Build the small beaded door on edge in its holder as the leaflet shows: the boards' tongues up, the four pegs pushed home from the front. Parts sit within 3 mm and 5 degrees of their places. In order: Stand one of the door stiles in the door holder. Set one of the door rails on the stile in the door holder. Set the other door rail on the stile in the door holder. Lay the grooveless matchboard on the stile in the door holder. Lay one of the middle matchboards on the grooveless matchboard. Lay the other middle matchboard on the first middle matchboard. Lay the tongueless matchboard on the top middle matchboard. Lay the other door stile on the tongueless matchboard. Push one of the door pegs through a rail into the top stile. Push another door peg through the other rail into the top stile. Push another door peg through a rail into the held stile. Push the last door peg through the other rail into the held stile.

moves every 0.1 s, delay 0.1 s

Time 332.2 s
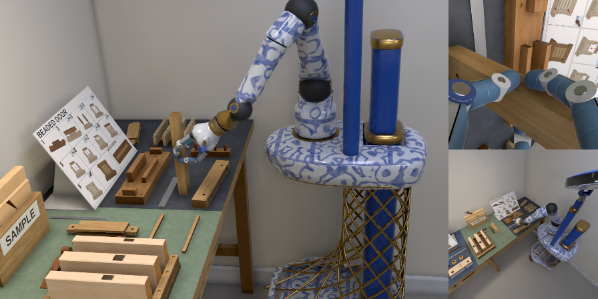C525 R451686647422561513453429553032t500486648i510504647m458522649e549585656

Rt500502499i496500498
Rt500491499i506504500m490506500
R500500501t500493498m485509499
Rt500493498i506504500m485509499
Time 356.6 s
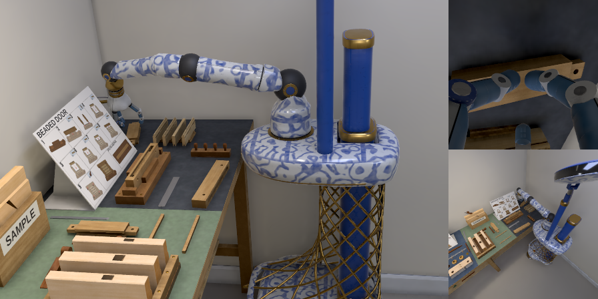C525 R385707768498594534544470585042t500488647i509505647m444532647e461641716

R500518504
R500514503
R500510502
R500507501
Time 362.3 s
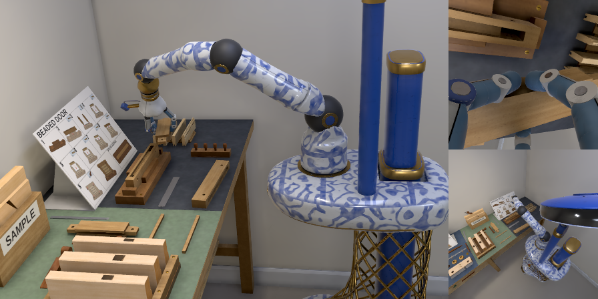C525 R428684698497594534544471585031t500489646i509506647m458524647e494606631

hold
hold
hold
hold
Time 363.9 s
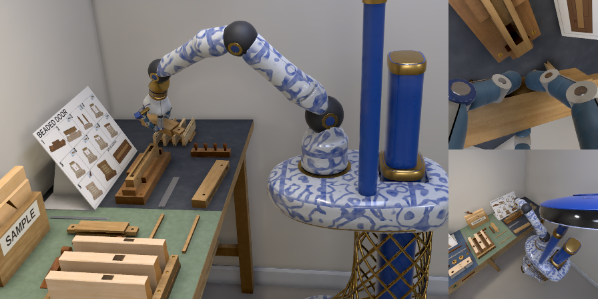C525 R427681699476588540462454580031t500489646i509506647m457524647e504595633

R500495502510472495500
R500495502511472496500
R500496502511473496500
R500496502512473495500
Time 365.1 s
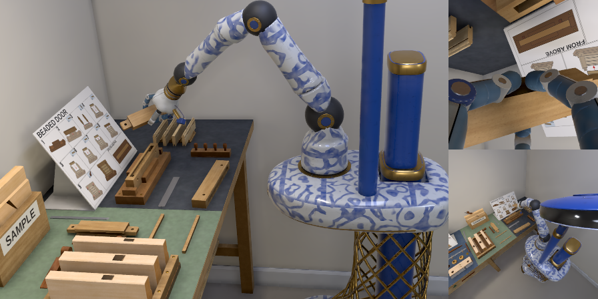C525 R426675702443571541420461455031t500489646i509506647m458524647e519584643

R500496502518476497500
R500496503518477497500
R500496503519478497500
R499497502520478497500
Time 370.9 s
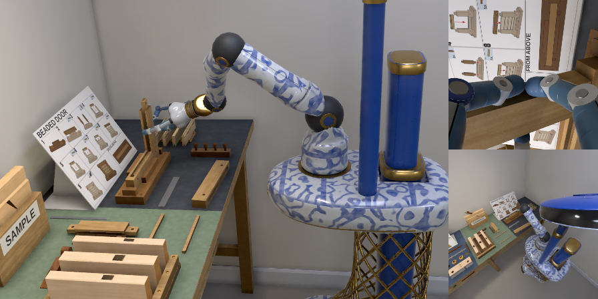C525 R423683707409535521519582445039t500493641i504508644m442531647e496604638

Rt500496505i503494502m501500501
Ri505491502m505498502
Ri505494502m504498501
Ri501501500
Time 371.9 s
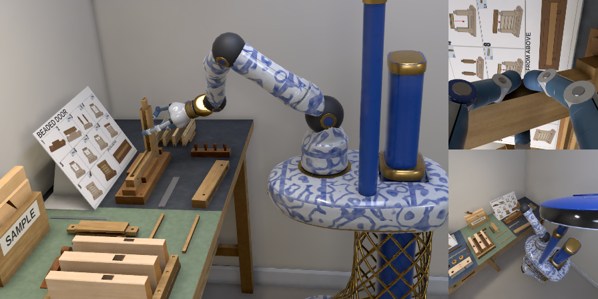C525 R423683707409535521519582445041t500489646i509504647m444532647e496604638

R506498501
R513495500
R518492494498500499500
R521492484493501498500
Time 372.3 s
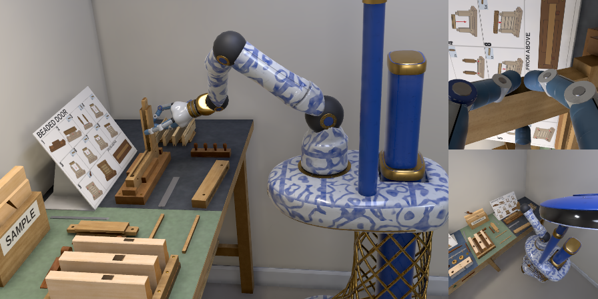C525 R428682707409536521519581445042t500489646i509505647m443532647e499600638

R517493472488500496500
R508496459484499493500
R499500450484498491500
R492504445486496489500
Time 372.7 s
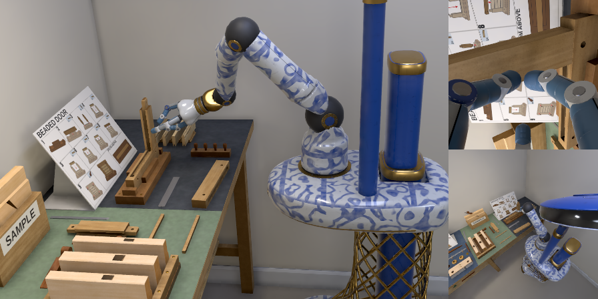C525 R433680695411543515523570433042t500489646i509505647m444532647e507592635

R488505445489495488500
R486506445493495487500
R485506444497494488500
R485507445500494489500
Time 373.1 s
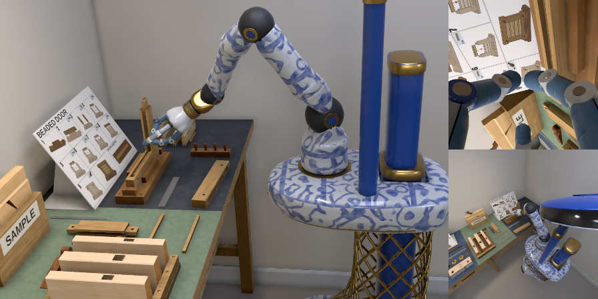C525 R427683667420561500539552424042t500489646i509505647m444532647e517585629

R484508445502495489500e502501483
R484509445505496490500
R483510444507496493500
R483511445507497495500
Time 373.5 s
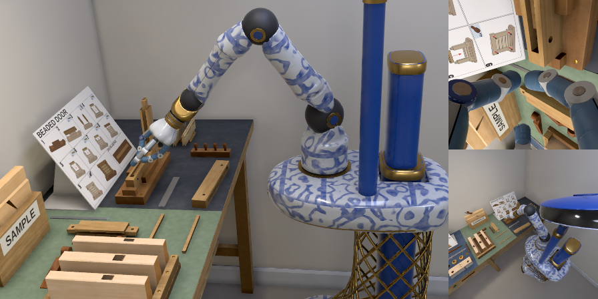C525 R419687643431572498552548430042t500489646i509505647m444532647e517587621

R484512446508498496500
R484514446508499498500
R484515448507500501500e485516486
R485518451507501502500e484521475
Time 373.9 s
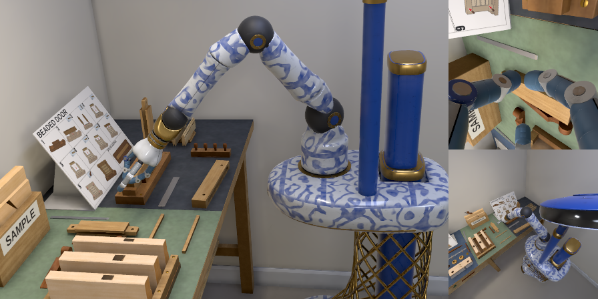C525 R412692622434575504556552436042t500489646i509505647m444532647e513590618

R487517460506501502500e487522472
R491515472504501501500e491519476
R495510485502501501500e495513484
R498504494e498506492
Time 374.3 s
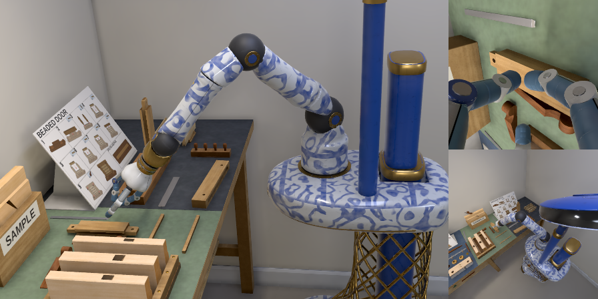C525 R406701605434574512554559440042t500489646i509505647m444532647e506600607

hold
hold
hold
hold
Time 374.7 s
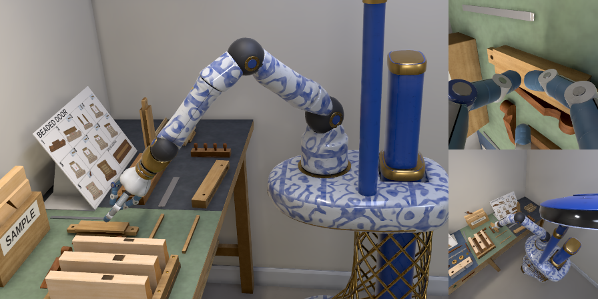C525 R406701604433573512554559440042t500489646i509505647m444532647e506600606

R500500501
hold
R500500501
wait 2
R497505501
R493511501
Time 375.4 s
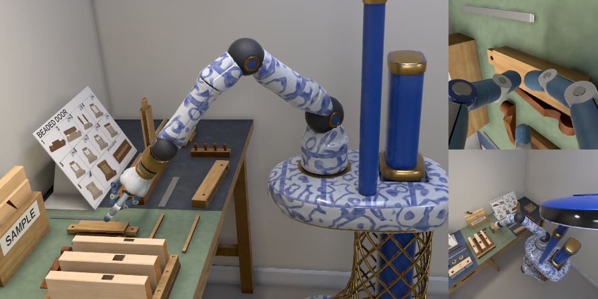C525 R405702604433573512554559440042t500489646i509505647m444532647e506601606

R489519501500501500500
R487523501
R488523501
R491519502499500501500
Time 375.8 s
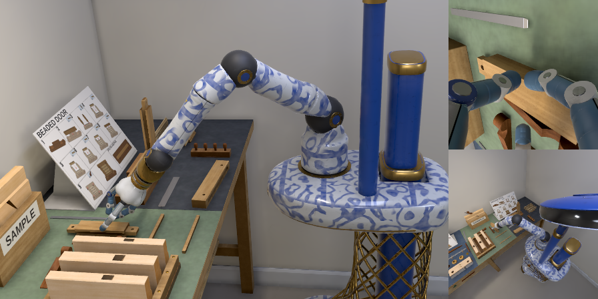C525 R401710605433574513554559440042t500489646i509505647m444532647e501607604

R495513501
R497507499
R498503500
hold
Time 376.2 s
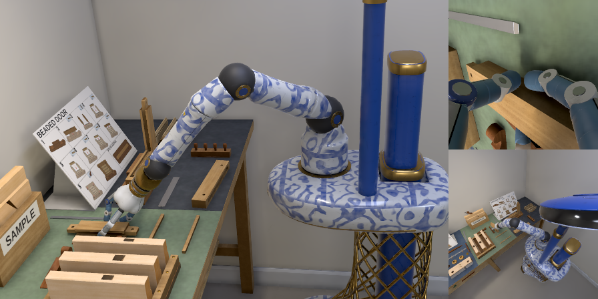C525 R398716605433573512553559439042t500489646i509505647m444532647e499614598

hold
hold
Rm509495500
Rm515492501
Rm515492501
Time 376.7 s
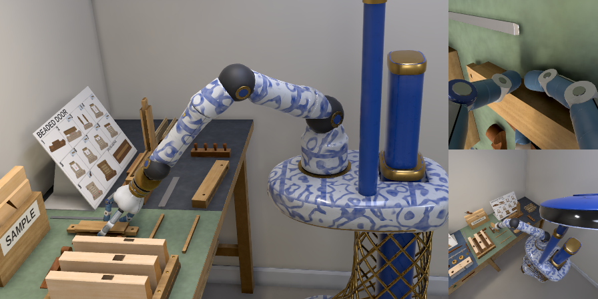C525 R398716605433573512553559439040t500489646i509505647m445531647e499614598

Rm515492499
Rt500499500m514491498
Ri498502499m514491498
Ri497503499m513490498
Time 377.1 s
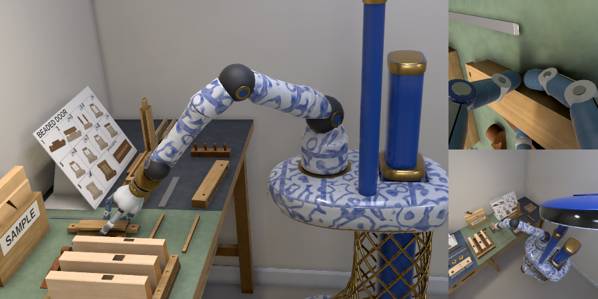C525 R398716605433573512553559439032t500487647i510504647m459525647e499614598

Rt500502500i495504498m513489498
Rt500503499i494505498
Rt500505499i492506498
hold
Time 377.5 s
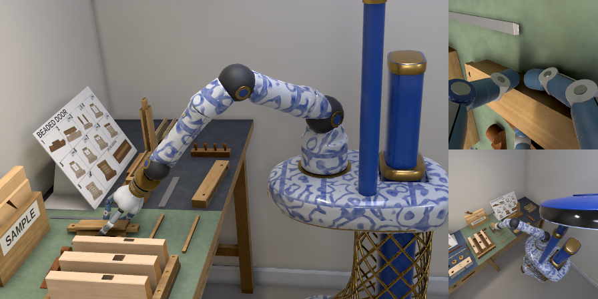C525 R398716605433573512553559439031t500487647i510505646m459523647e499614598

hold
R500495500500501500500
R500489500499502500500
R501482501494506501500
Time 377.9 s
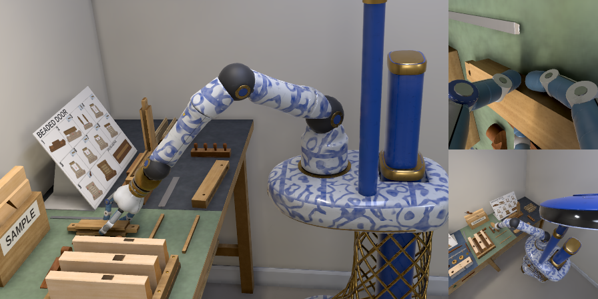C525 R398714605433573513552559439031t500489647i509506647m458523647e499612601

R501475501489511502500
R501472503485516503500
R501471505481520504500
R502472506479522504500
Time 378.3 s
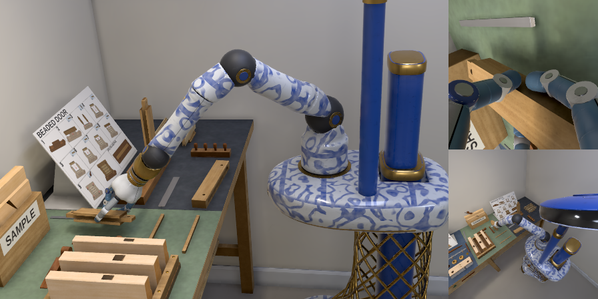C525 R398705606432572513540551424031t500489647i509506647m458523647e501606606

R503473508478523504500
R503473510478523504500
R503473510478523504500
R504474511479523504500
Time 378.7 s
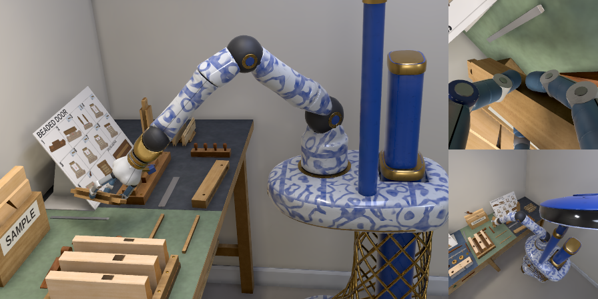C525 R400693609431572512506523403031t500489647i509506647m457522647e506598610

R504474513479522504500
R505475514478523504500
R505476515478523504500
R504476516478523504500
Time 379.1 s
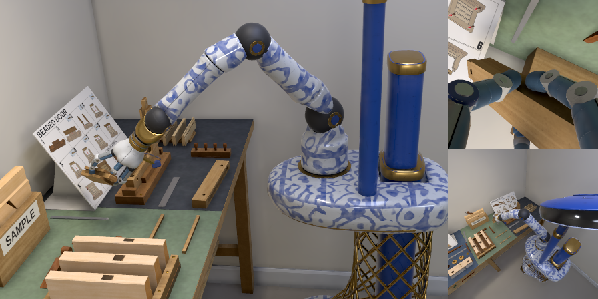C525 R402682615430571513472489405031t500489647i509506647m457522647e512592614

R505477517478522504500
R506478518478522504500
R506479519478522504500
R506479519478522505500
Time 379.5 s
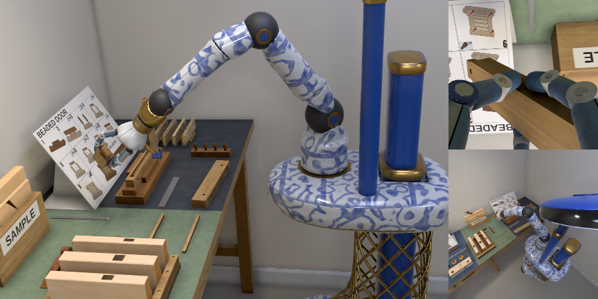C525 R405671623430570513442453434031t500489647i509506647m457522647e519585620

R506480520478522505500
R507482521478522504500
R507485523478521504500
R507488524477521504500
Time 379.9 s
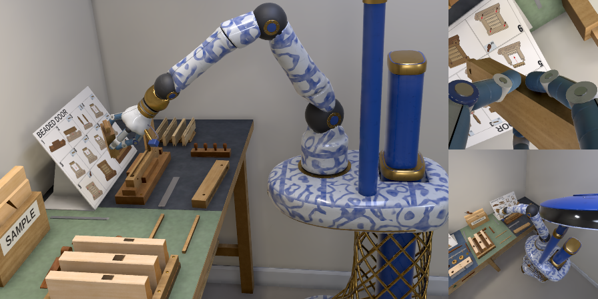C525 R407663631428569513431434470031t500489647i508506647m457522647e524582624

R507493524477522504500
R507501523478522504500
R507510521478521504500
R504516515479520504500
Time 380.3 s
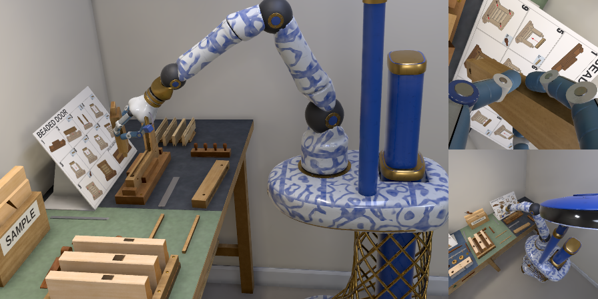C525 R411661641428568513434427518031t500489647i508506647m457521647e527580628

R503520510480519504500
R502517505485514503500
R501510503491509502500
R501506502495505501500
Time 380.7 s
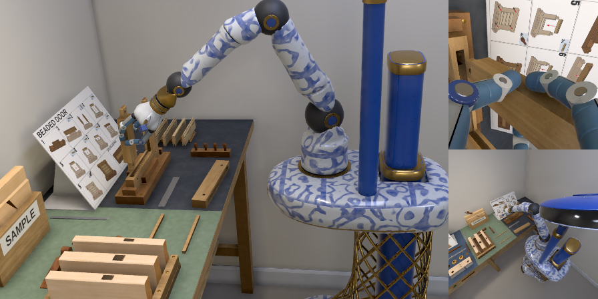C525 R412669646426567513450434556031t500489647i508506647m457521647e524581628

R501502500
hold
hold
hold
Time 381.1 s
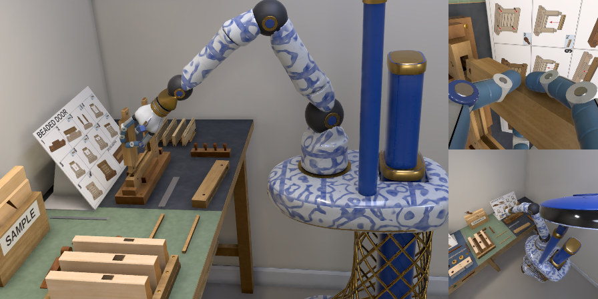C525 R413670646426567513452436560031t500489647i508506647m457521647e524581628

hold
R500500500500498499500
R500501500501496499500
R500502501501495499500
R500502500500495498500
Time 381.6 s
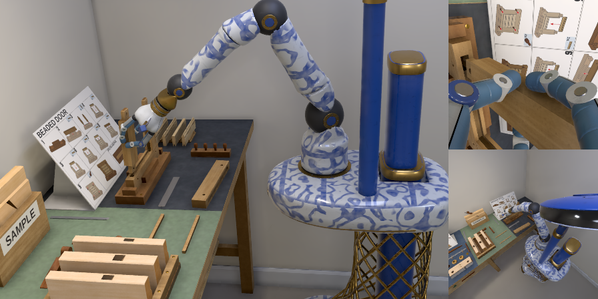C525 R412670646427567511449436557031t500489647i508506647m457521647e524581632

R499502501500494498500
R500502501500494498500
R500502500500496499500
R500502499
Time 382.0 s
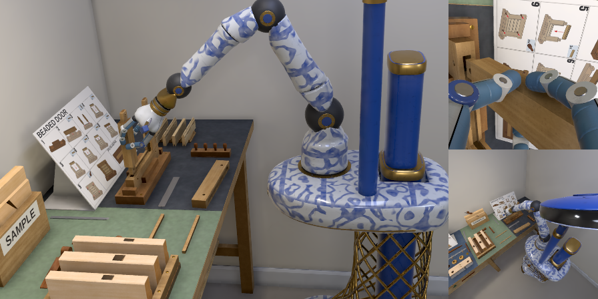C525 R412672647428569505443437553031t500489647i508506647m457521647e523581639

R500503500500499500500
R500504501
R500503500
R500502497
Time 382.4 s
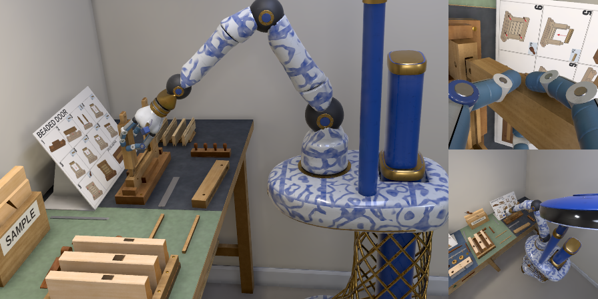C525 R412673647428569504442437552031t500489647i508506647m457521647e523582640

R501502497
R501503498
R500504499
R500505500
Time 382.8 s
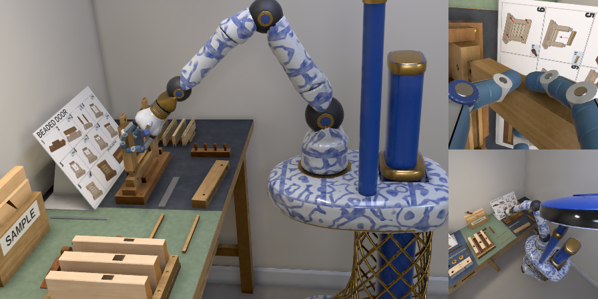C525 R412675646428569504442437552031t500489647i508506647m457522647e522582639

R500506500
R500505501
R500505501
R501505500
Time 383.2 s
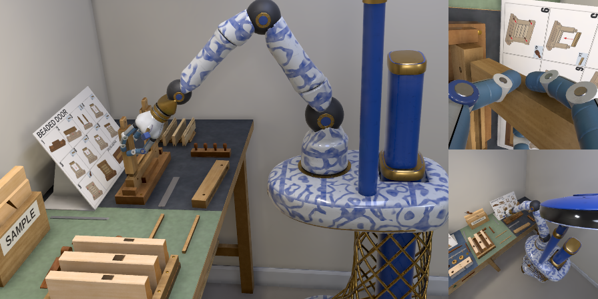C525 R412677646428569504442437552031t500489647i508506647m457522647e520583639

R501505500
R500505500
R500505500
R500505500
